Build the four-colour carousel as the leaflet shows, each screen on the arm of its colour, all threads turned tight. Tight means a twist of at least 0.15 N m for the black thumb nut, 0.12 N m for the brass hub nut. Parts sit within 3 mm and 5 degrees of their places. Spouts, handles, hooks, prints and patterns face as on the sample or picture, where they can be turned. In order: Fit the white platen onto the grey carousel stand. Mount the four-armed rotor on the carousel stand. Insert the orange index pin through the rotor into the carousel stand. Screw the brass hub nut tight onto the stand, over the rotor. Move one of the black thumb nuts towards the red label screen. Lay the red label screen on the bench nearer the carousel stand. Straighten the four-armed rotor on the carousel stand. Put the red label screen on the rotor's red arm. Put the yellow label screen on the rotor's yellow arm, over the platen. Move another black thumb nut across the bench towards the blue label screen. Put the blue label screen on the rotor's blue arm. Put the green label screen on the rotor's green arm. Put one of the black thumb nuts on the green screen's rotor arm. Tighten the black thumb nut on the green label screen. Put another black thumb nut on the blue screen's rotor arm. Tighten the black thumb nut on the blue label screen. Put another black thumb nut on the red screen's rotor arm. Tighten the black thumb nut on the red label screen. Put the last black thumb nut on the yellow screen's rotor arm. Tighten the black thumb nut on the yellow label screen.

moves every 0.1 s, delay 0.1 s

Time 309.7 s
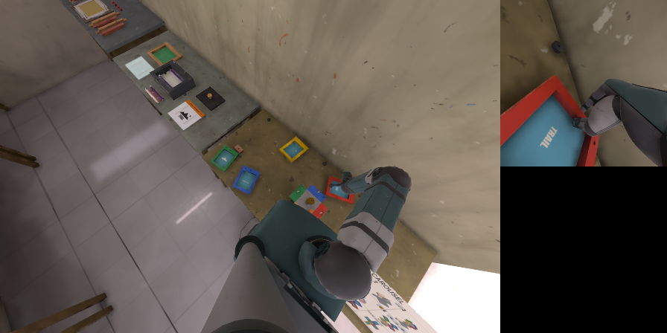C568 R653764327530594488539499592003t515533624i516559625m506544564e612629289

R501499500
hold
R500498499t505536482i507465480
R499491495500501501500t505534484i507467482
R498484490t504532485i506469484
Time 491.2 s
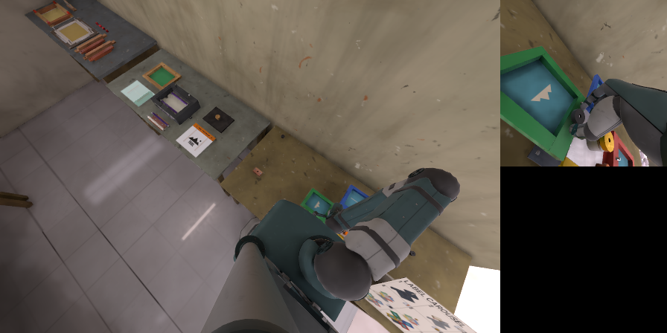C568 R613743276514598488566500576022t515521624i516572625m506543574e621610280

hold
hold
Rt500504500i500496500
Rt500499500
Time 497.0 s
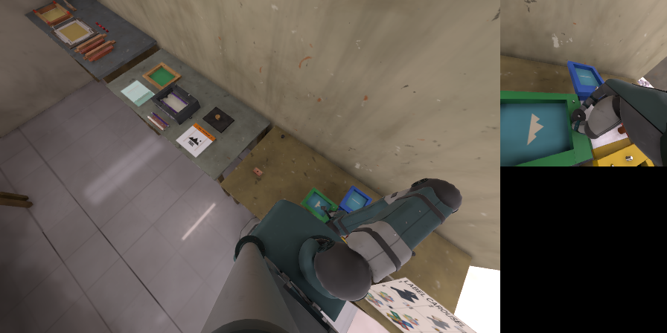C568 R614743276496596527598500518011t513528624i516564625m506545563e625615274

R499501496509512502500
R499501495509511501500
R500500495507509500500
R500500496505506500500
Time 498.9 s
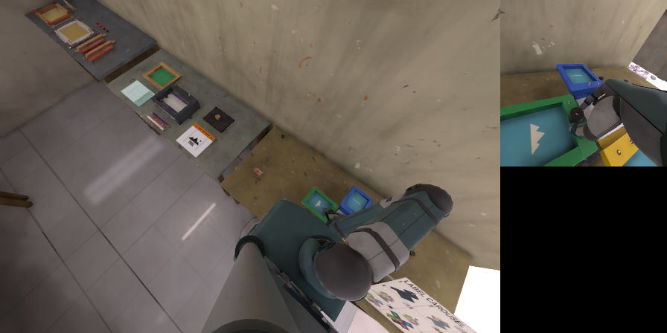C568 R614743275500591542600500499023t517521624i516573626m506544567e626621272

Rm500500506
hold
hold
hold
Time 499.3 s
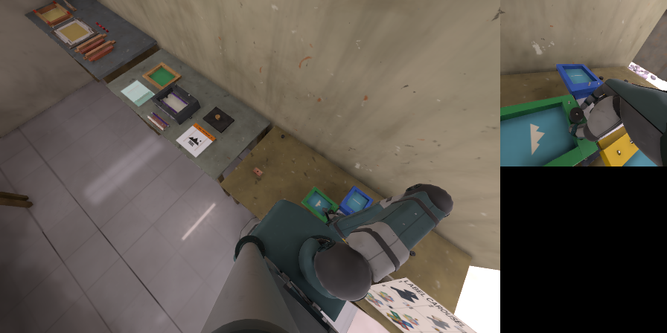C568 R614743275500591542600500499023t516520624i515573625m506544573e626621272

Rm500500501
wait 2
R500500502498497500500t499502500i500497500
R501500503495494500500t500507499i501492498m500500498
R502500505492491500500t500502500i500497499m499500500
R502500505490488499500t500499500i500502500m500500501
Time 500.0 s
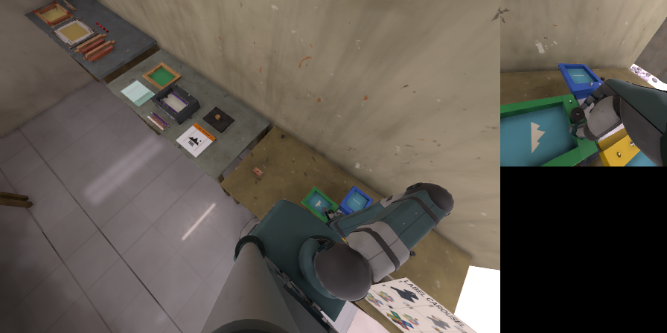C568 R614743275499592539600500503020t515522624i515570625m506544574e626620273

R502499504489486498500i499505501
R501499504489485498500
R500499503489485498500i500501500
R500499503489485497500
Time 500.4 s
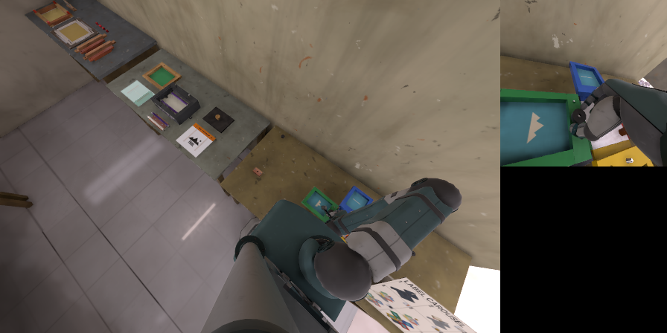C568 R615743277495597523597499523021t515522624i515572625m506544575e625614275

R500499503490484496500
R499500502490484496500
R499500502490484496500
R499500502491484495500
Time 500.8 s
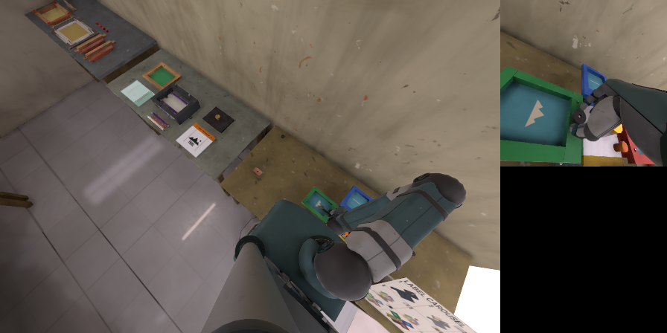C568 R614743277497600507589500545021t515522624i515572625m506544575e624610277

R499500502492484494500
R498500502492484494500
R498500502492485493500
R498500502493485493500
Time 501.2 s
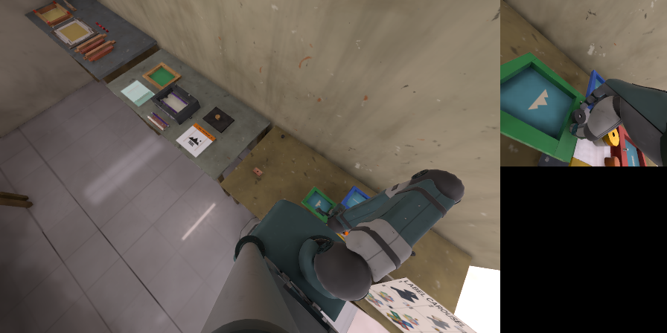C568 R614743277505600494576500565021t515522624i515572625m506544575e622609279

R498500501493485492500
R498500501493484491500
R497501501493485491500
R497501501494485491500
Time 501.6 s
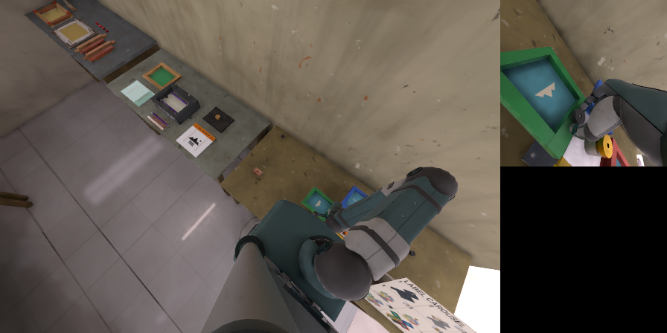C568 R614743277520597486559500581021t515522624i515572625m506544575e621611281

R498501500495487491500
R498500500496489491500
R499500500497492493500
R499501500498495496500
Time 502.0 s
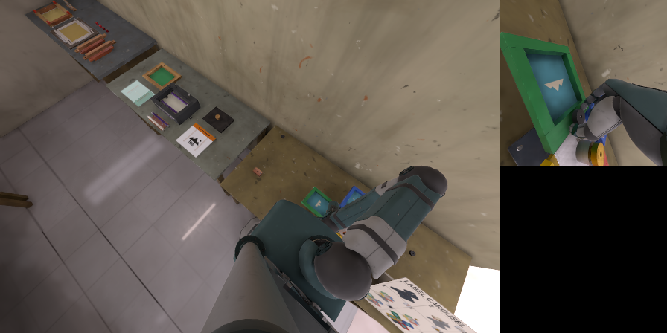C568 R614743277536592484542500591021t515522624i515572625m506544575e619614283

hold
hold
R500500500500500500500t500504500i500496500
hold
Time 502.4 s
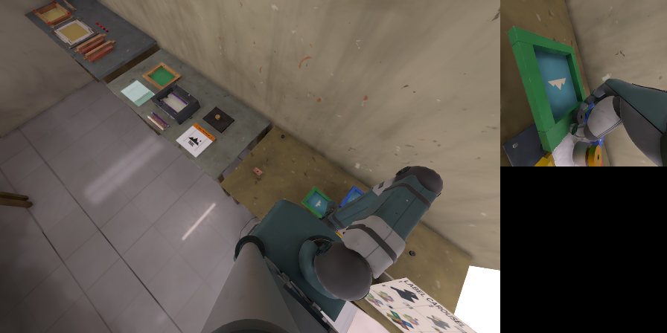C568 R614743277540590484538500593021t515522624i515572625m506544575e619616284

hold
Rt500503500i500496500
hold
Rt500498500i500496500
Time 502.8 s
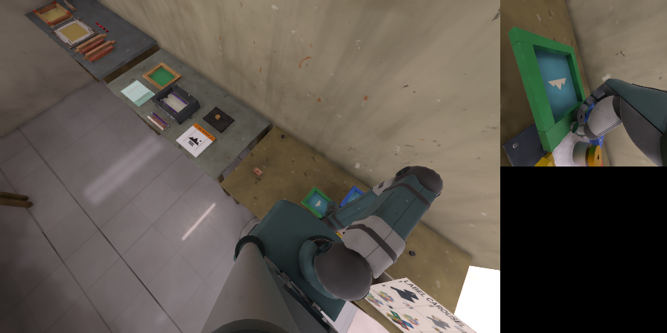C568 R614743277540590484538500593015t515525624i516567625m506544575e619616284

Ri500496500
Ri500496500
Rt500504500i500497499m500500499
Rt501514497i501488496m500500497
Rt502523494i503480493
Rt502523493i503478492m500500497
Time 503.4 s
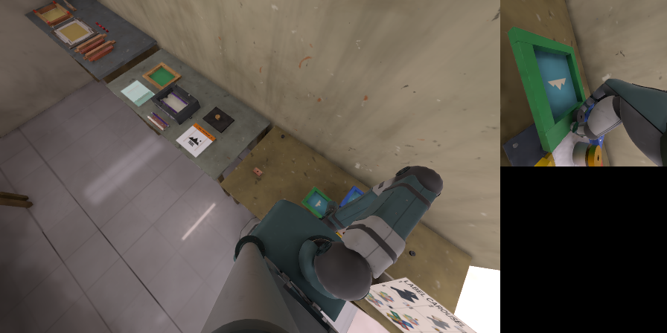C568 R614743277540590484538500593013t515526624i515564625m506544574e619616284

Rt502523493i504477492m500500497
Ri504478491m500500497
Rm500500497
Ri504478491m500500497
hold
Rm500500497
R500499500501503502500
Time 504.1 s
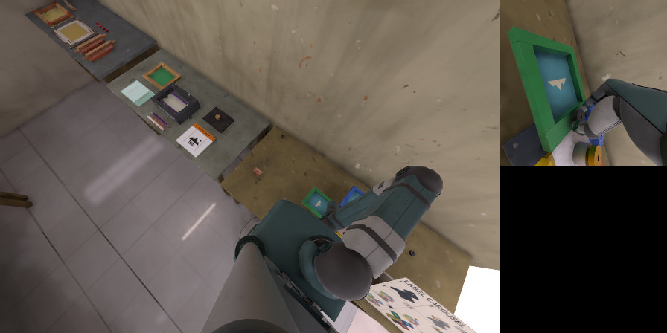C568 R614743277540590484538500593011t515527624i516563625m507544567e619616284

R501499500502506505500t502523492m500500497
R501499499503509507500
R502499499504511508500
R502499500505513509500m500501498
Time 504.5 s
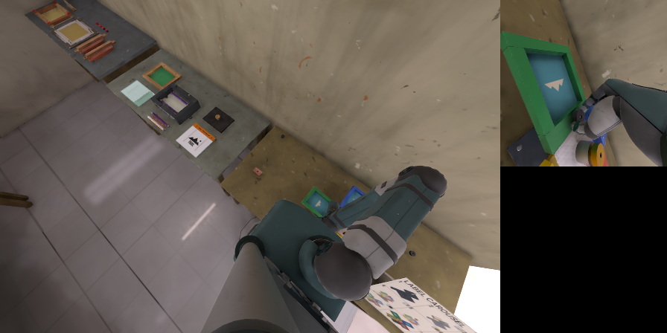C568 R614743277533593484545500589011t514527624i516563625m507544564e619614283

R503499499506514509500
R503499498506515509500t506524492i503479492
R503499498506515508500
R503499498507514507500
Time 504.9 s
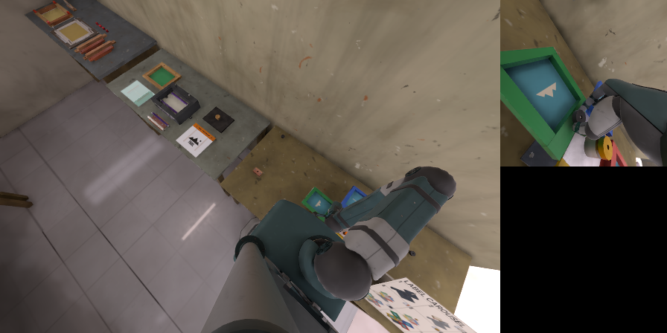C568 R614743277517598487562500579012t511527624i516562625m507545562e621610281

R503499497507514507500t510524492
R503499497506514506500
R502499497506513505500t513524492
R502499497505510504500
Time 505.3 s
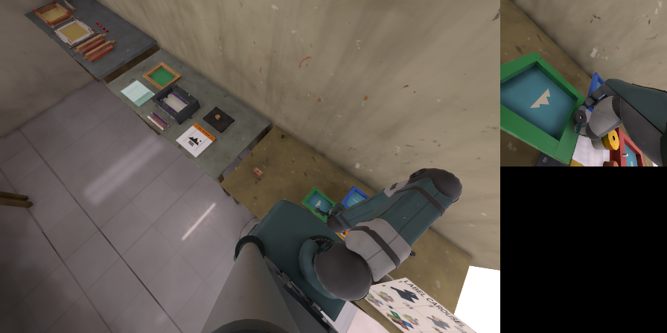C568 R614743278505600494576500565011t508527623i517562625m507545562e622609279

R502499496503507503500t516525492i502480492
hold
hold
Rt518525492
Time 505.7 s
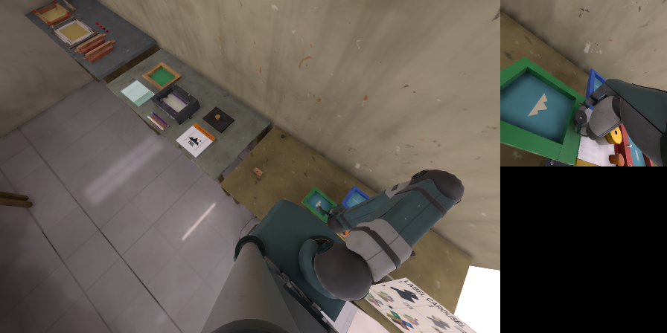C568 R614743278501600499582500557011t506527623i517562625m507545562e622609278

hold
R501499497498498499500t519525492
R500499498496494498500
R500499498495492497500t519526491i502481493
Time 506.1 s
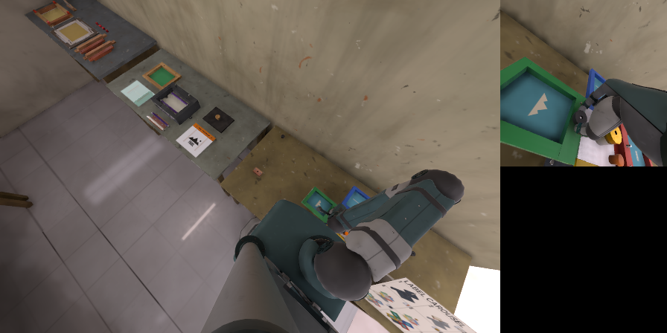C568 R614743278502600498581500558012t507527623i517562625m507545562e622609279

R500499498495492497500
R500499498496493497500
R500500498496493497500t513520494i501485495
R500500498497496498500t504507499i501495499
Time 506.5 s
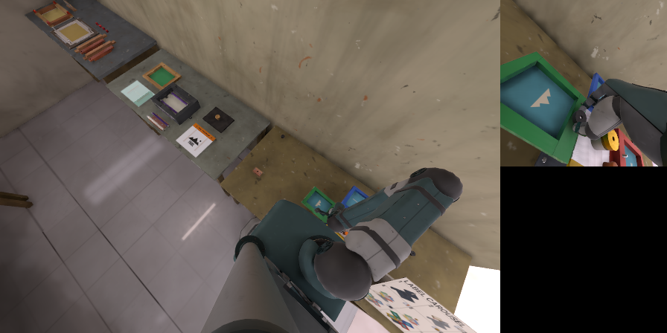C568 R614743278507599492573500568012t511527624i516562625m507545562e621609280

R501499498499499499500t498499500i500501500
Rt499497500i501503500
Rt499495500i500505500
Rt503493500i500508500m500499505
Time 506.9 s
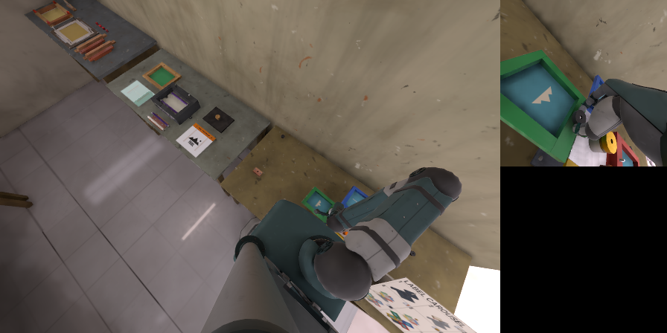C568 R614743278510599490570500571015t510525624i516565625m507545562e621609280

Rt504496500i499508500m500498507
Rt504499500i499504500m500499508
Rt503501500m499500506
Rm499500505
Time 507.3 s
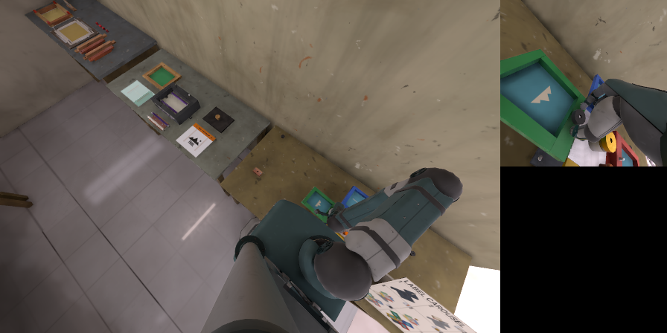C568 R614743277509599490571500571024t513520624i515573625m507543569e622609280

hold
Rm500500502
hold
R500499500t501496500i500504500
R499490502500499500500
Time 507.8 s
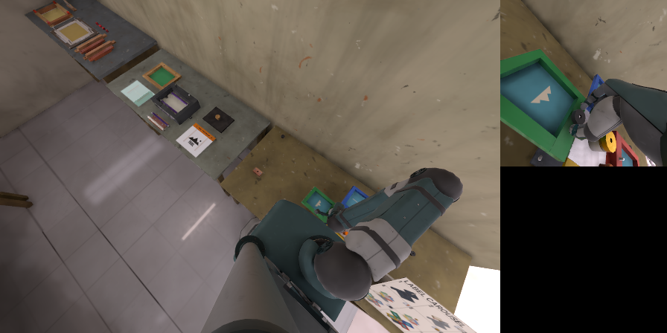C568 R614742277509599490571500571023t515520624i515573625m506543574e622609280

R497480507501497499500
R492474518502492496500
R487473529503487494500
R484472536504485492500
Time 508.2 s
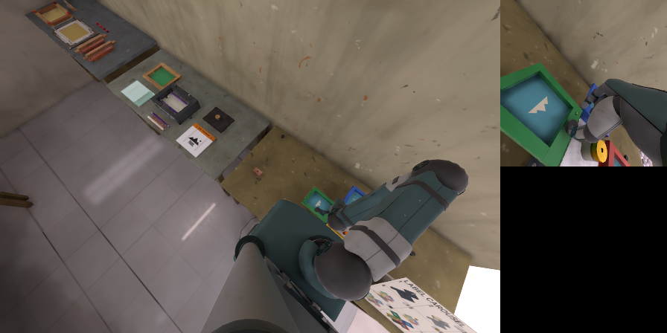C568 R612734283514599493564496576028t515517624i515577625m506543574e619603283

R483471541505484492500
R482473543506483492500
R481476545506483492500
R480479547506484492500
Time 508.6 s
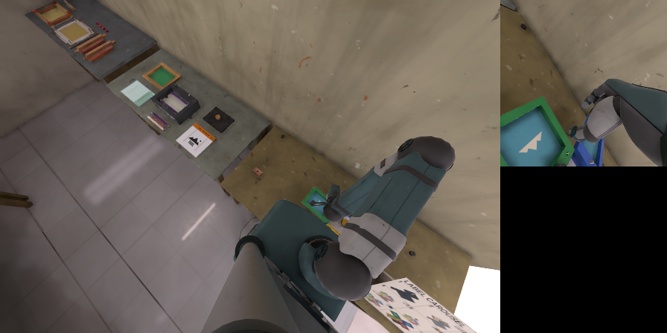C568 R606722300526596505543484589028t515517624i515577625m506543574e606594295

R480482549506484493500
R480486550506485494500
R479490551505486494500
R479494552504486495500
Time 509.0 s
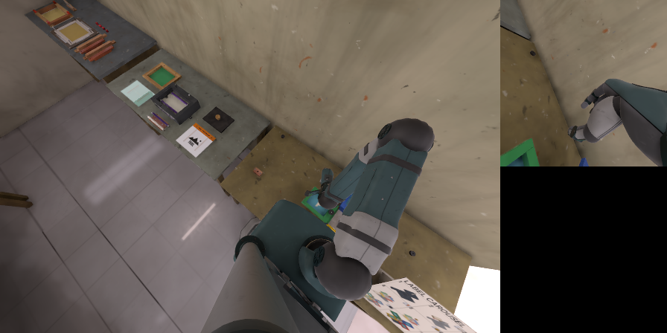C568 R598715322533592520519473594028t515517624i515577625m506543574e591588303

R479496552504487495500
R479498552503488496500
R479500552501489497500
R479500553500489497500
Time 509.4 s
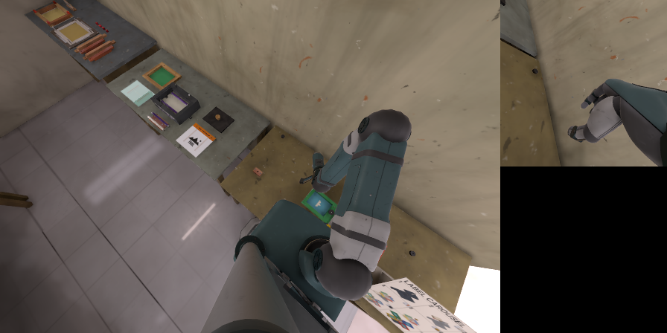C568 R590713344535589530499468595028t515517624i515577625m506543574e579586308

R479499553499490497500
R479500553497491498500
R479501552496491498500
R479503552495492498500
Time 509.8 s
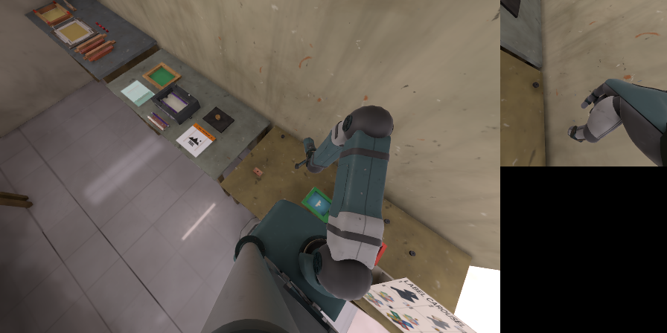C568 R581714367534589532484472595028t515517624i515577625m506543574e570586311

R479505553494492498500
R479506553493492498500
R479506553492493498500
R479506552491493499500
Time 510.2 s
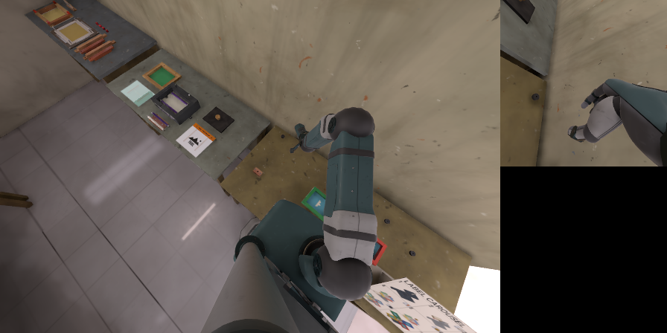C568 R573716390533590527472482594028t515517624i515577625m506543574e563590313

R479506552491493499500
R481505548492494499500
R484505541493495499500
R488503530494496499500
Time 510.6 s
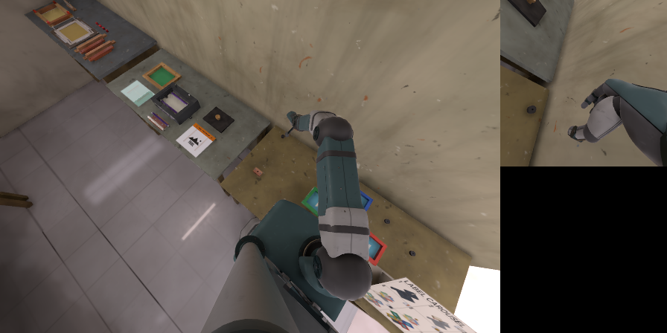C568 R565718411533593518464495593028t515517624i515577625m506543574e558603316

R492502519496497499500
R496500509
hold
R499500500
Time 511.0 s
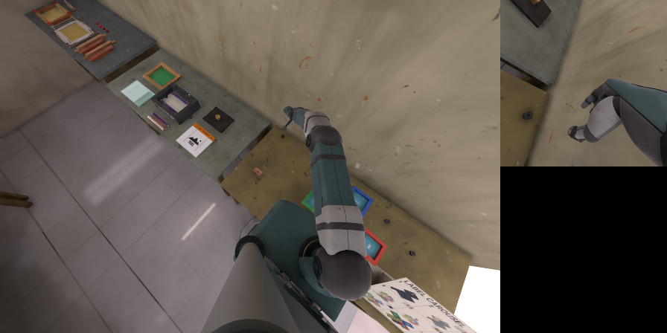C568 R562719418534593514460501592028t515517624i515577625m506543574e556614316

hold
R500501500
R501503500
R501508499e501507500
R500514499e500513500
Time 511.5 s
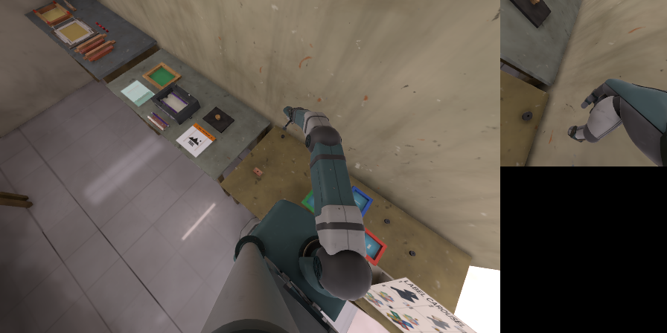C568 R562720418534593514460500592028t515517624i515577625m506543574e556614316

R500519500e500519500
R500523501e500524500
R500525500e500526500
R500522500e500523500
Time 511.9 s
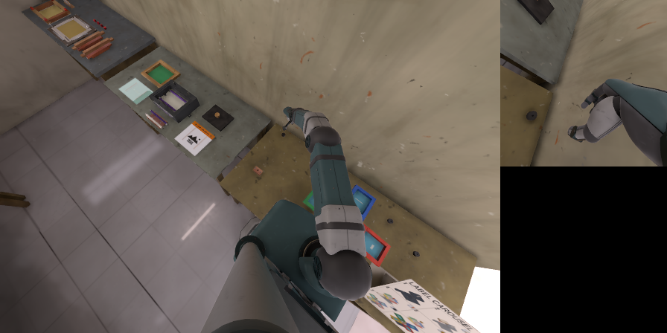C568 R562721418534593514460500592028t515517624i515577625m506543574e556615316

R500518500e500518500
R500519500e500519500
R500522500e500522500
R500523500e500523500
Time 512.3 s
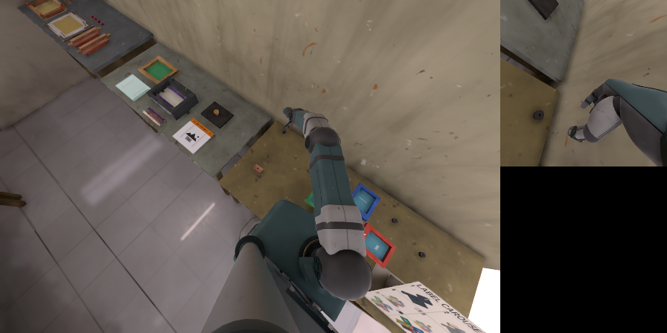C568 R562721418534593514460500592028t515517624i515577625m506543574e556616317

R500522500e500522500
R500521500e500521500
R501522499e500522500
R501520500e500520500
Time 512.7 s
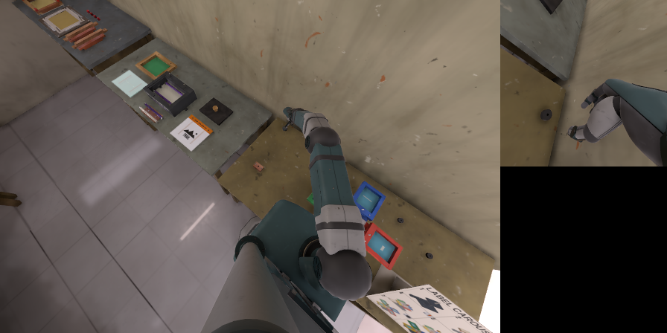C568 R562721418534593514460500592028t515517624i515577625m506543574e556615316

R500520500e500520500
R500521500e500521500
R500522500e500522500
R500522500e500522500
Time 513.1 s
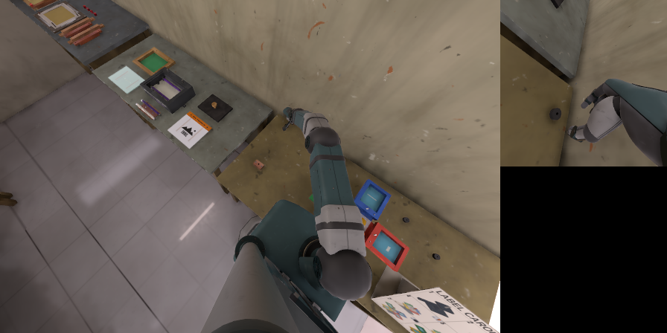C568 R562721418534593514460500592028t515517624i515577625m506543574e556616316

R500519500e500519500
R500514500e501514501
R500509500e500508500
hold
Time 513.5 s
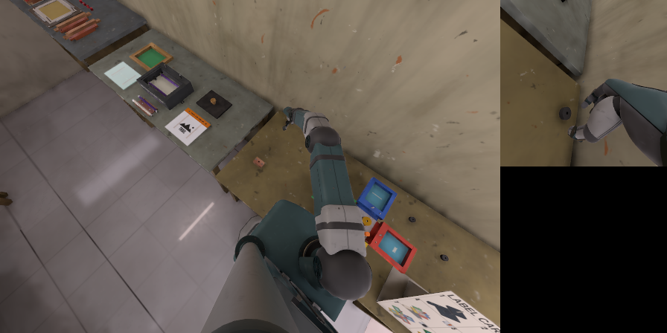C568 R562720418534593514460500592028t515517624i515577625m506543574e556614316

hold
hold
hold
R498507503t500503500i500498500
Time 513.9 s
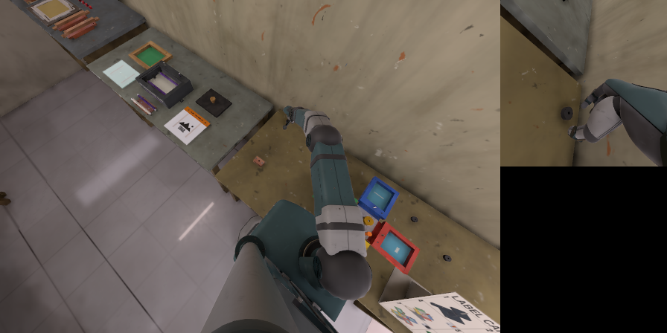C568 R562719418534593515460500592028t515517624i515577625m506543574e556613317

R497513505
R498515504t500508499i501493499m500500498
R499514502t500502500i500498500m500500501
R499513500t500507499i501492499m500500499
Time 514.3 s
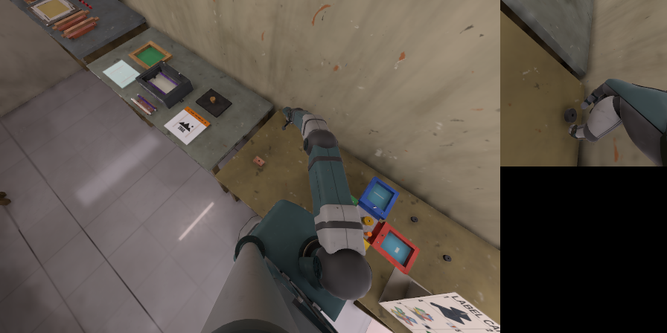C568 R561724420534593514460500592022t515522624i516573625m506543573e555622316

R499512500t500501500i500499500m500500501
Rt500507499i500493499m500500498
R500503500t499496501i499504501m500500501
hold
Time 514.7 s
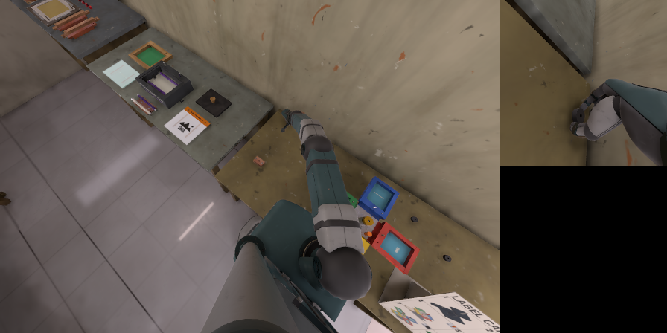C568 R561728420534593514460500592017t516525623i516569625m506543573e555626315

Rt500501501i500498501
hold
Rt500505500
Rt500505500i500494500
